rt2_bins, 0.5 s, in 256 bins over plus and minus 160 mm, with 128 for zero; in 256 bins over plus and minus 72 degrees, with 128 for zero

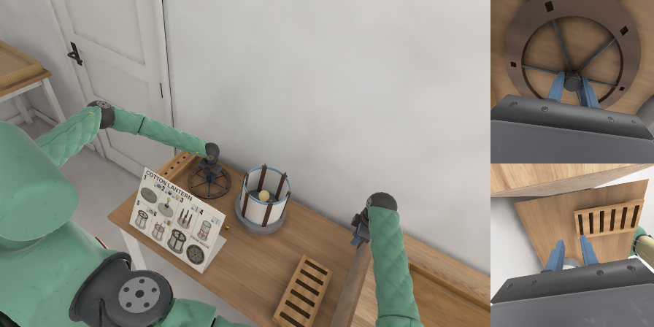R 699 -655 1080, 0 0 -100, -100 -5 0, 30. L 830 73 785, 0 0 -100, 5 -100 0, 29. Base. Camera 2 -463 1981, 63 26 -73, 49 -86 11

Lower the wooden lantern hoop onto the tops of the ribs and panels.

0 129 128 128 128 128 128 185 128 127 167 128 128 128 202 128 128 128
